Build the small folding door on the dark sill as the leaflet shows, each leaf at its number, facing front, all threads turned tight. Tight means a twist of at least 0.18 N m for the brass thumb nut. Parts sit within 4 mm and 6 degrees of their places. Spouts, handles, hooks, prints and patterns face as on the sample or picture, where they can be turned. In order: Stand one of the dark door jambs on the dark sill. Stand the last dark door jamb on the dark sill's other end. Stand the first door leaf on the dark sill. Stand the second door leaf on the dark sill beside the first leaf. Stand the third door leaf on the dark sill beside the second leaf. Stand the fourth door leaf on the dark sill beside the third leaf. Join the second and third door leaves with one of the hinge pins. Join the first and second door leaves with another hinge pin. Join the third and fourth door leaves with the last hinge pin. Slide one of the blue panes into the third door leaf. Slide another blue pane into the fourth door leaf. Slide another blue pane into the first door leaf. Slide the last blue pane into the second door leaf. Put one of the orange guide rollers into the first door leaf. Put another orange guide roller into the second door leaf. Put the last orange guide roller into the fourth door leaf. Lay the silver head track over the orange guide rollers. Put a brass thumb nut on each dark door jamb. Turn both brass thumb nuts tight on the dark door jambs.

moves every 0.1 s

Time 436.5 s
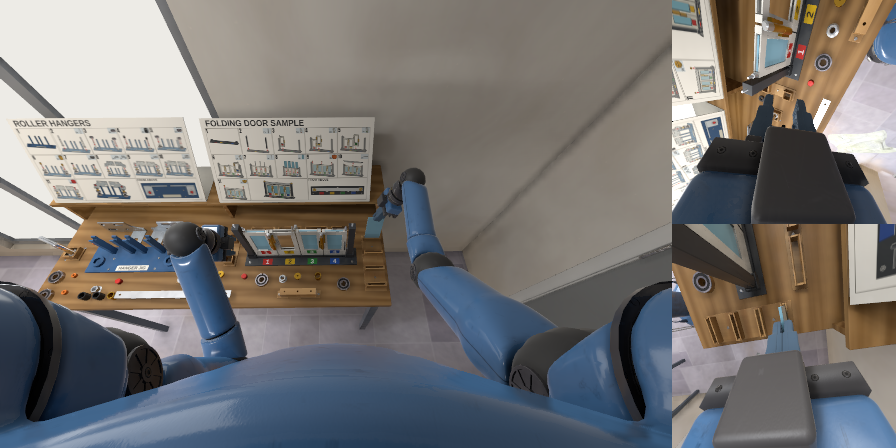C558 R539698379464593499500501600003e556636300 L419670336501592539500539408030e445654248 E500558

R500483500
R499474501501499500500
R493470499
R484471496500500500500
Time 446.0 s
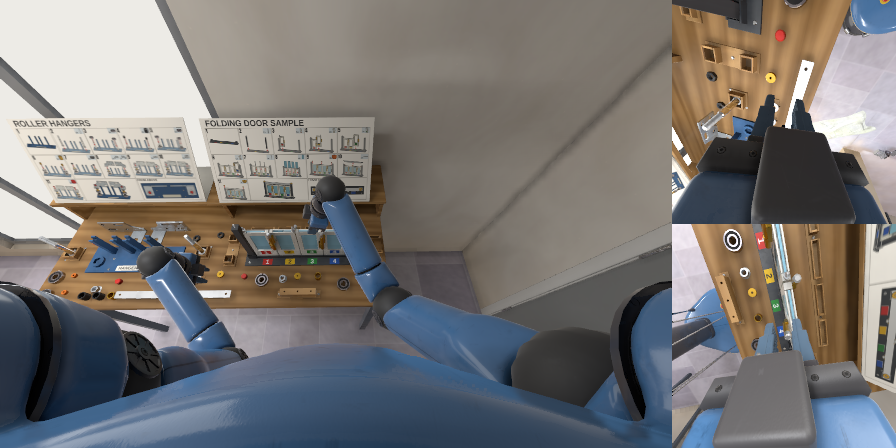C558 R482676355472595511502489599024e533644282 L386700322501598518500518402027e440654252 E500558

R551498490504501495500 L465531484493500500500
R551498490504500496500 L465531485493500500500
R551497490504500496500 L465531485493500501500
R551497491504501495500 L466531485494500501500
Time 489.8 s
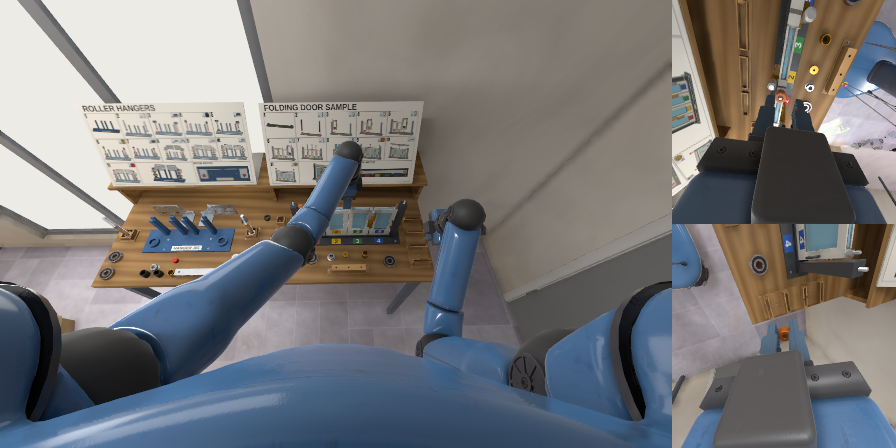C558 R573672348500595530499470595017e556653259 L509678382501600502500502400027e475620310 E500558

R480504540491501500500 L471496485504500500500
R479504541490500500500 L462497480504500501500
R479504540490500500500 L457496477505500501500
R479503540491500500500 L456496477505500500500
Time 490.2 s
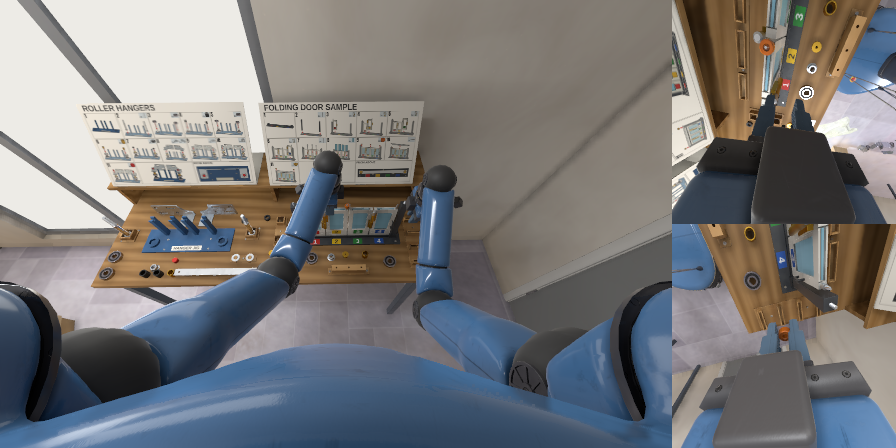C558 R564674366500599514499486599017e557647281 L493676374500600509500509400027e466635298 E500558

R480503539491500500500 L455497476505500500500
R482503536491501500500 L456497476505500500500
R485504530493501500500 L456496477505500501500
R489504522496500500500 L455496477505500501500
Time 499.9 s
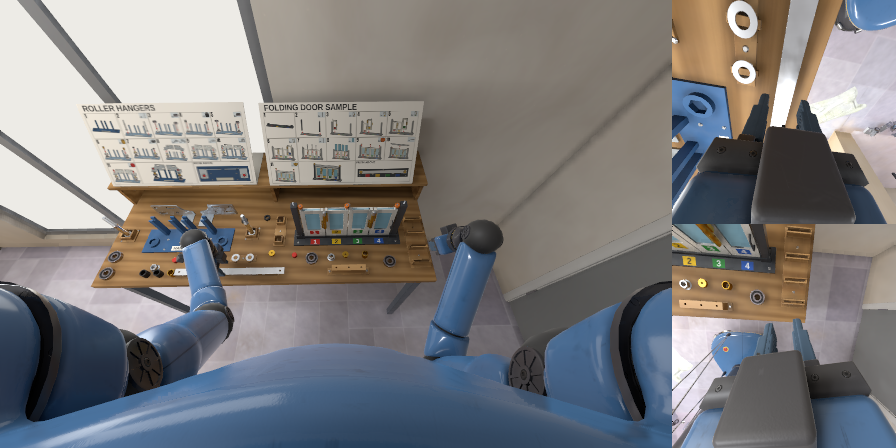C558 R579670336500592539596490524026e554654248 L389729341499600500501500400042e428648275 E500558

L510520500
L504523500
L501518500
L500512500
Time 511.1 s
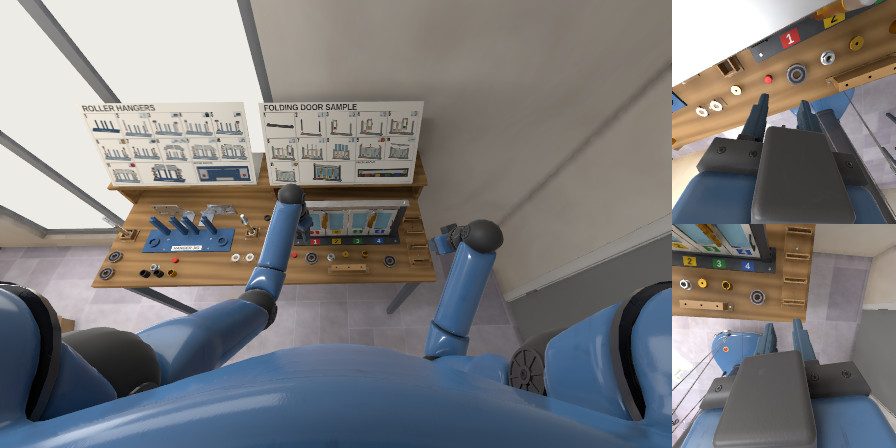C558 R579670336500592539596490524026e554654248 L465699360500600500586500449043e452647281 E500558

L456526487500477500500
L456527487500477500500
L457527488500478501500
L458525490500478501500
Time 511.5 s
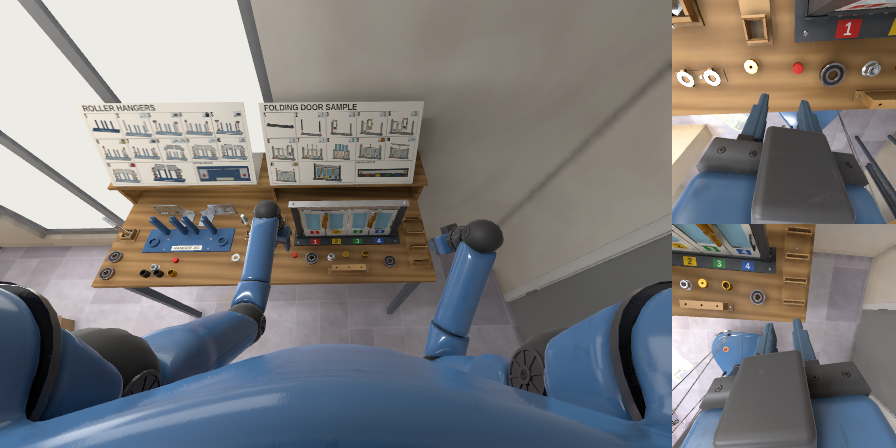C558 R579670336500592539596490524026e554654248 L446711355500600500598500482043e446650275 E500558

L464524494500479500500
L472521502500481500500
L480518511500483501500
L487516518500484501500
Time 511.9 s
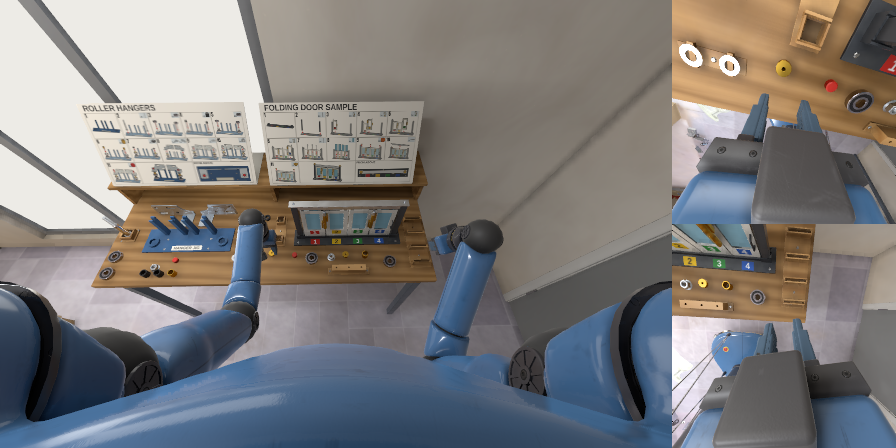C558 R579670336500592539596490524026e554654248 L433721355500600500599500511043e442649277 E500558

L493512519501487500500
L498507515501491500500
L500503508500495500500
L500501503
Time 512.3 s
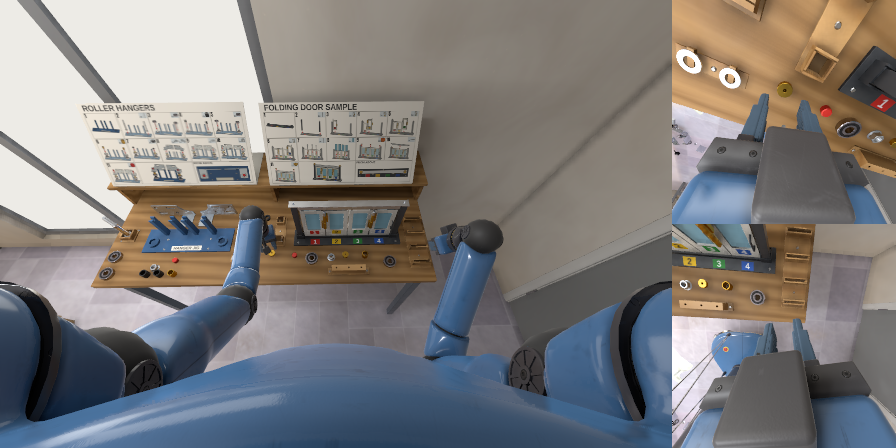C558 R579670336500592539596490524026e554654247 L431725361500600500597500526043e441645285 E500558

hold
hold
hold
hold
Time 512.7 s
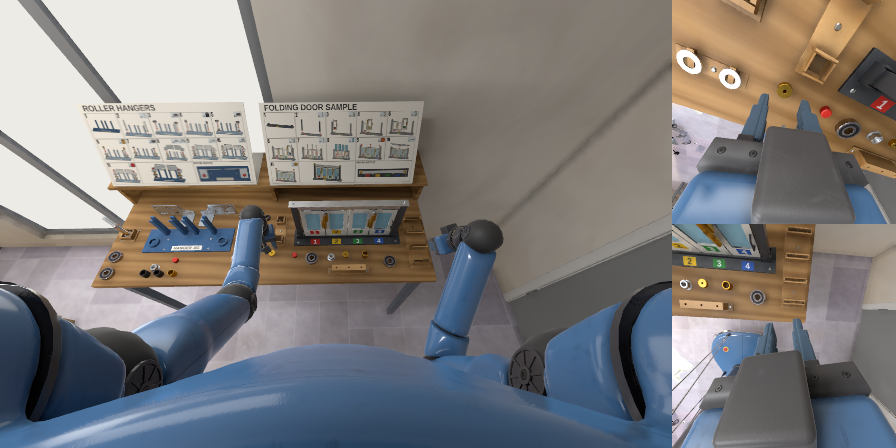C558 R579670336500592539596490524026e554654248 L431725362500600500597500526043e441645285 E500558

hold
L501500500
hold
hold
hold
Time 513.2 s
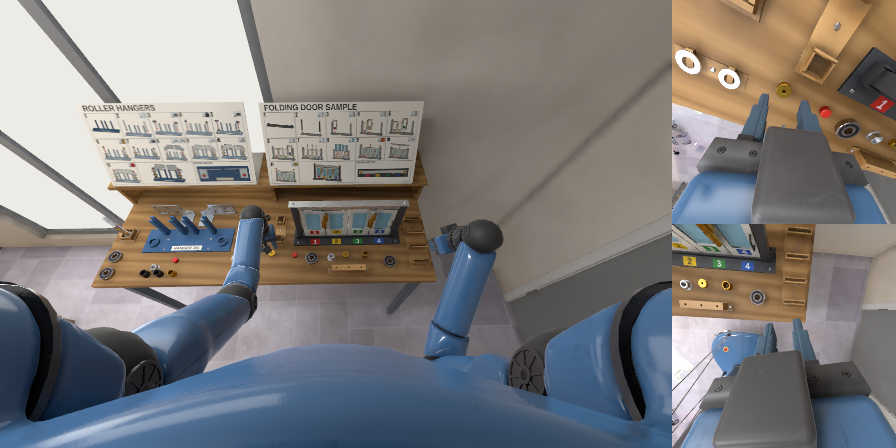C558 R579670336500592539596490524026e554654248 L431725362500600500597500526043e441645285 E500558

hold
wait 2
L500504500500500500496
L500509500
L500515499
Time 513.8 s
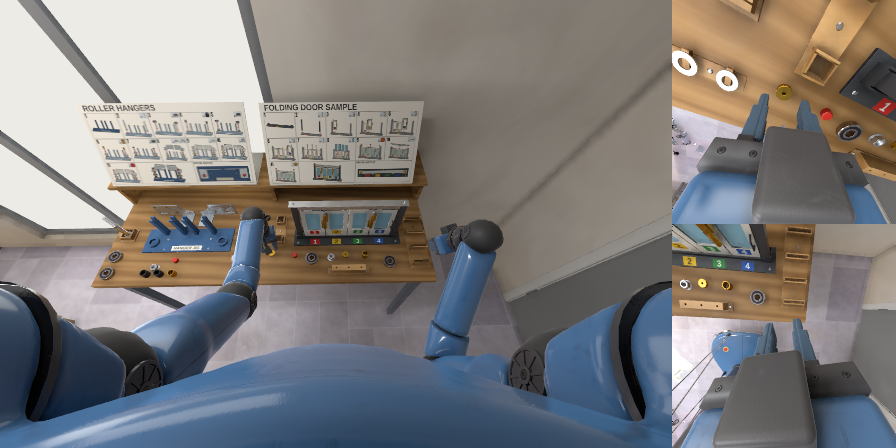C558 R579670336500592539596490524026e554654248 L431728362500600500597500526043e441645286 E500558

L500520500
L500523500
L500522500
L500517500
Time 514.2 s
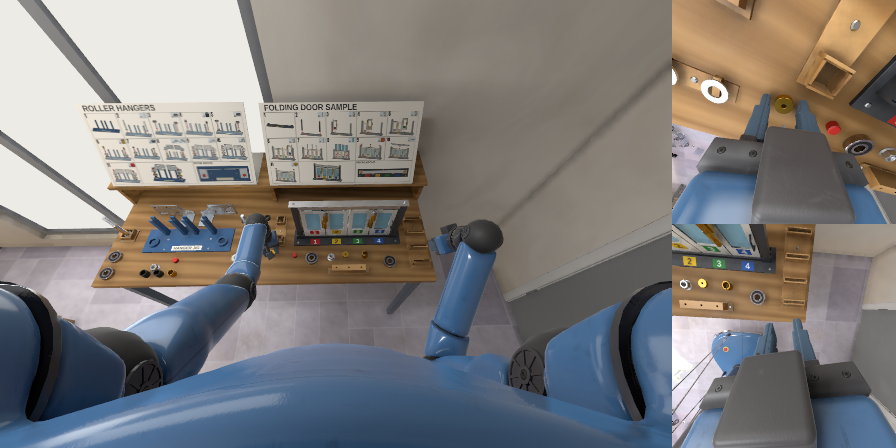C558 R579670336500592539596490524026e554654248 L431738362500600500597500526039e440642291 E500558

L500510500
L500504500
hold
hold
L500500500
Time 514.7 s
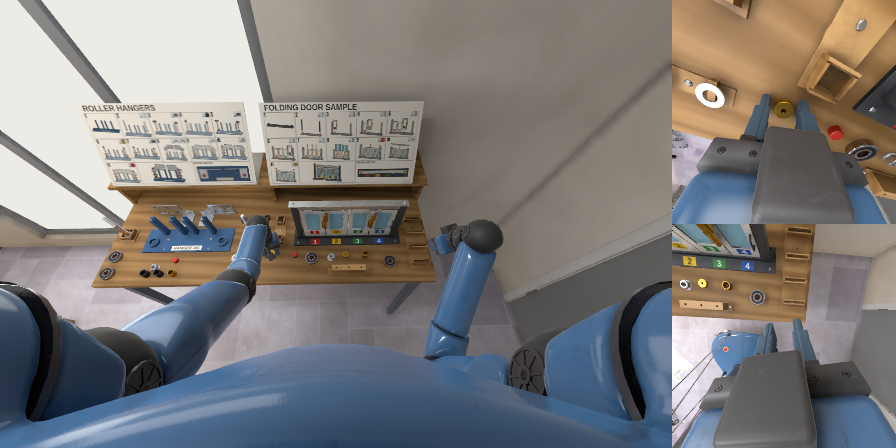C558 R579670336500592539596490524026e554654248 L431740362500600500597500526039e440641293 E500558

hold
hold
R500500500500500500512 L500500500500500500462
hold
hold
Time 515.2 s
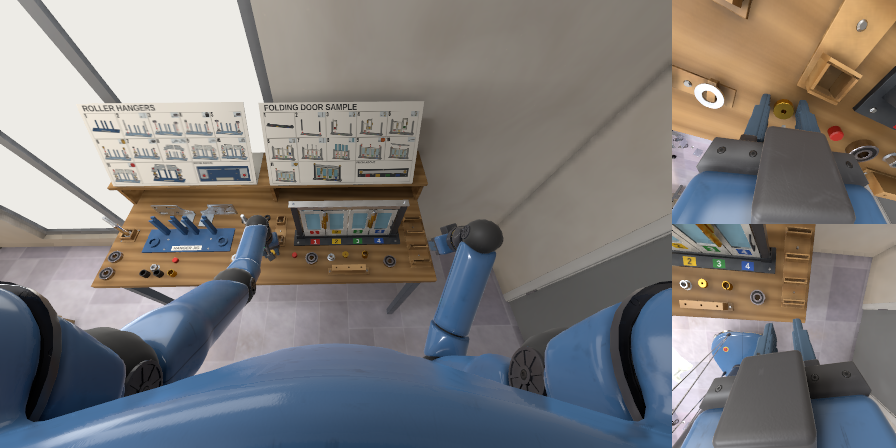C558 R579670336500592539596490524029e554654248 L431740362500600500597500526038e440641293 E500558

hold
hold
hold
R499500500 L500498500
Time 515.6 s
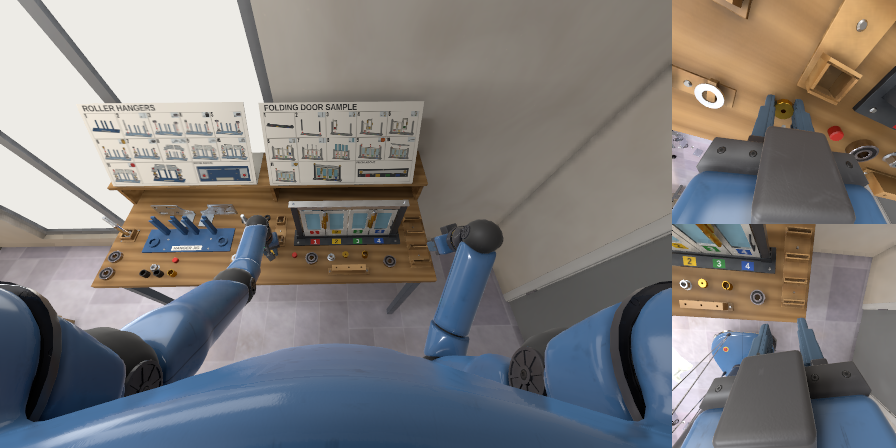C558 R579670336500592539596490524038e554654248 L431740362500600500597500526027e440641293 E500558

R496503501 L500494500
R492507502499500500500 L500488500
R485513505497500500500 L500478499
R477520508496500500500 L499468497
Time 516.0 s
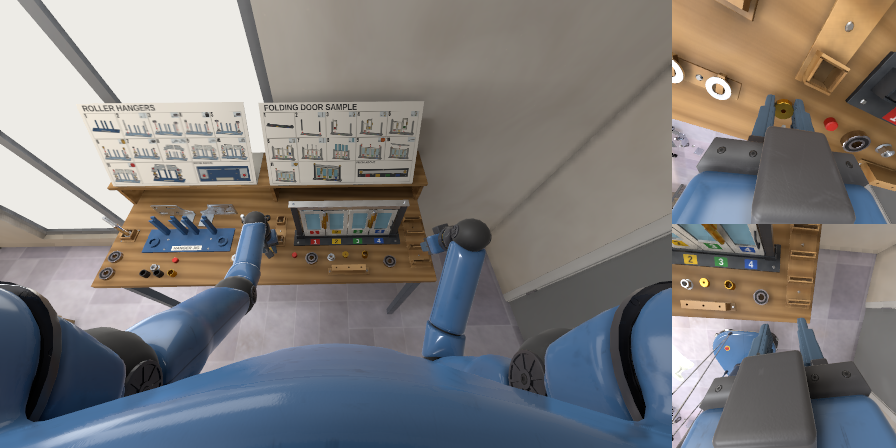C558 R574675338500593536596490525038e554654247 L431732362500600500597500526027e440643289 E500558

R471525509496500500500 L497462492503499500500
R467528510495500500500 L494459487506499500500
R465530511494500500500 L492456482507500500500
R464531511494500500500 L491455480508501500500
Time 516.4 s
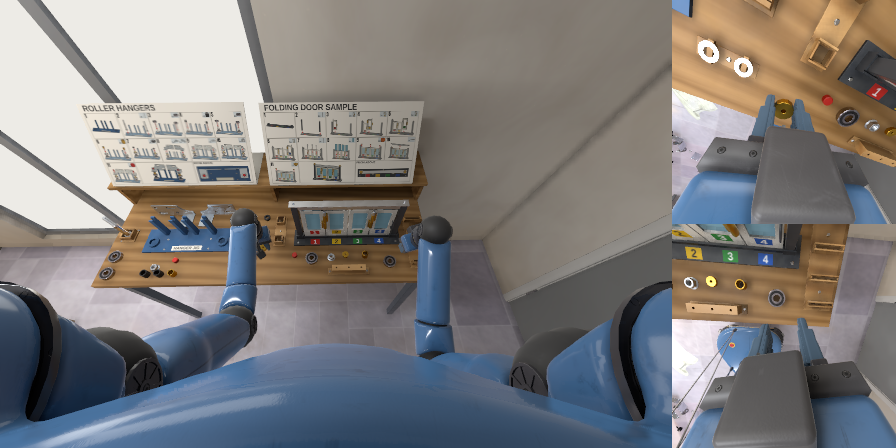C558 R559688343500596528596492525038e554654250 L429714356500600510596498526027e441650274 E500558

R464532512494500501500 L490455479509500500500
R464531512494500501500 L490455479509500500500
R464531512495500500500 L490455479509500500500
R464532512495500500500 L489455479509500500500
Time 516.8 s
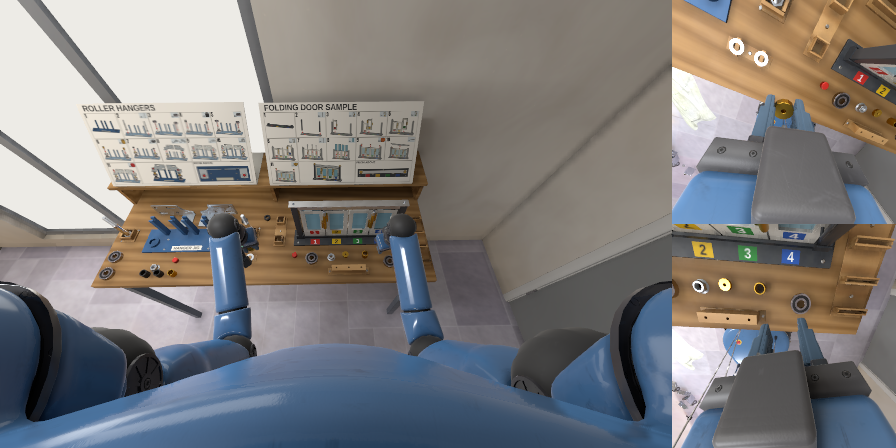C558 R543702349501598519597494525038e552653257 L424694347500597524596494526027e443653258 E500558

R464531512494499501500 L489455479508500500500
R464531512494500501500 L490455480508500500500
R464531512494500500500 L491460482508500500500
R464531512494500500500 L492466484507500500500
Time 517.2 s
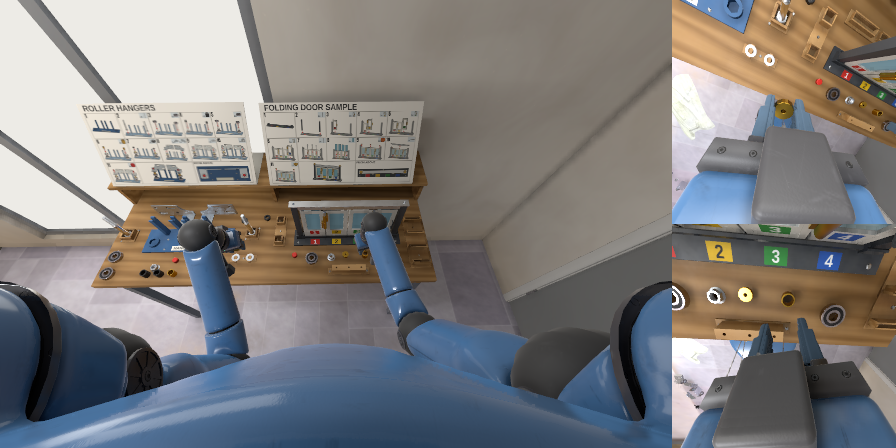C558 R527716354501600510596497526038e547651270 L420675338500593536596491525027e444654250 E500558

R464530512494500501500 L494476489505500500500
R465530511495500501500 L497485494503500500500
R470528510495500500500 L498493498
R477526508496500500500
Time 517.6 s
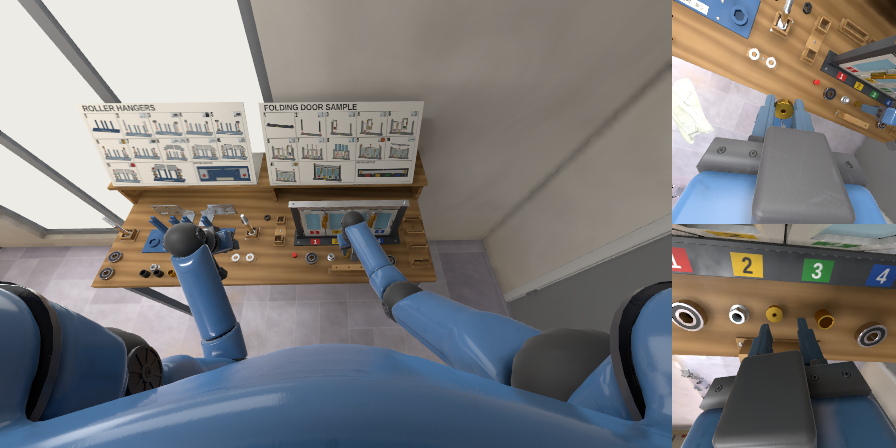C558 R513729359501600502597499526038e539643286 L419670336500592539596490525027e445654247 E500558

R486525505498500501500
R494525501
R498520500 L501499499
R500513499
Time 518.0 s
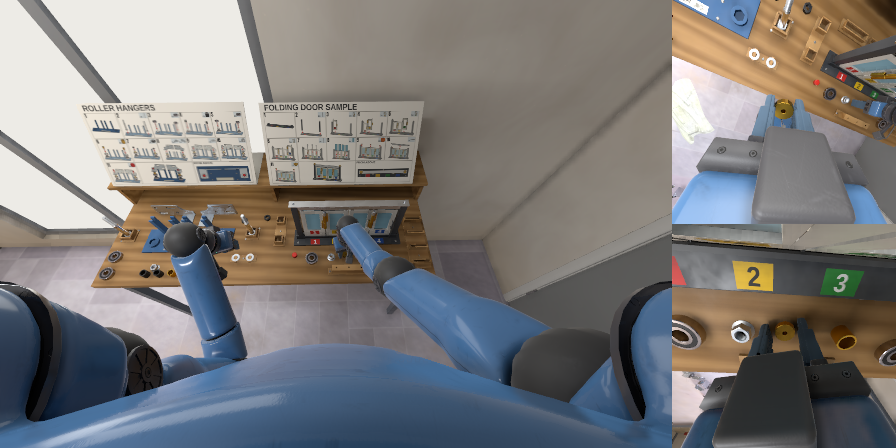C558 R510738360500600500597500526038e534635297 L419670336500592539596490525027e445654247 E500558

R500506499
hold
R500500500
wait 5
R500500500500500500462
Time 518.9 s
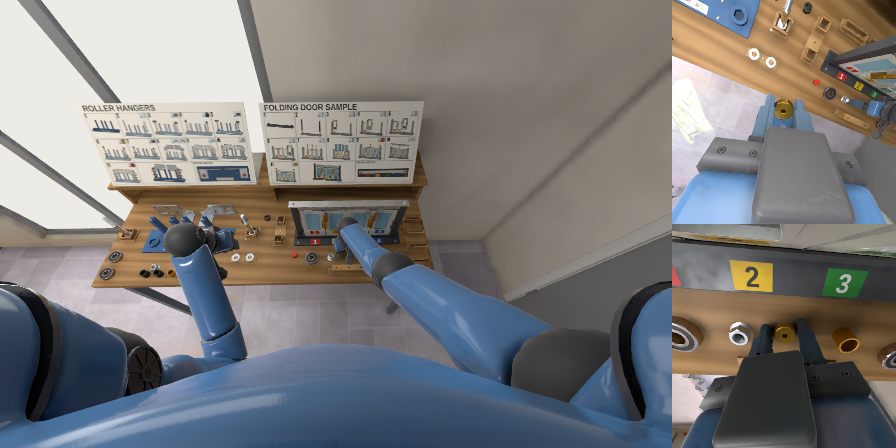C558 R510740360500600500597500526038e533633300 L419670336500592539596490525027e445654247 E500558

hold
hold
hold
hold
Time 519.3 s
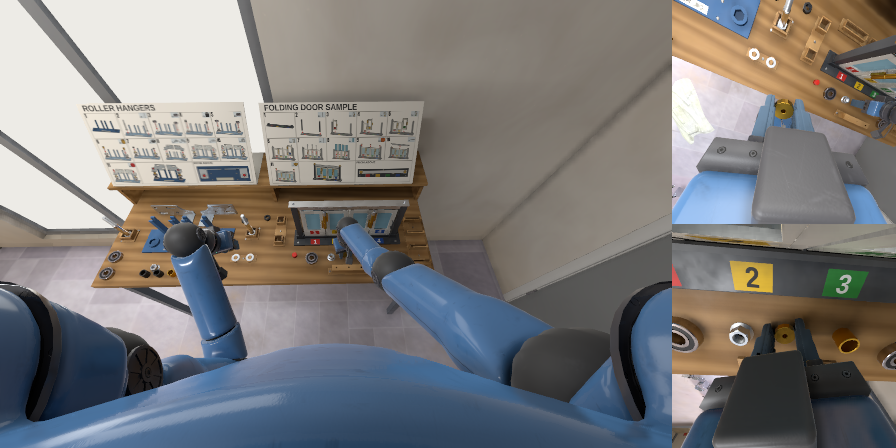C558 R510740360500600501597500526027e533633300 L419670336500592539596490525027e445654247 E500558

hold
hold
hold
R500497500 L501500501
R500492500 L504500505499500500500
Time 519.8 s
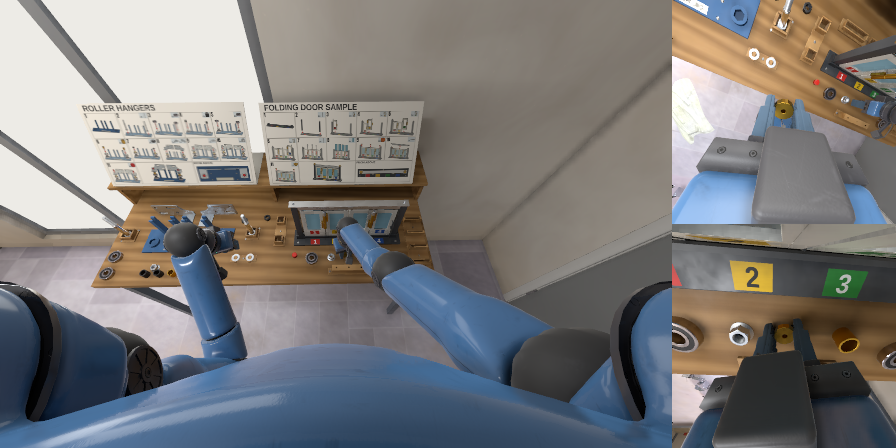C558 R510740360500600500597500526027e533633299 L419670336500592539596490525027e445654248 E500558

R500484499 L510499511497500500500
R501476498 L517500518495500500500
R501475494 L523501525494500500500
R501480488499500499500 L528500531493500500500
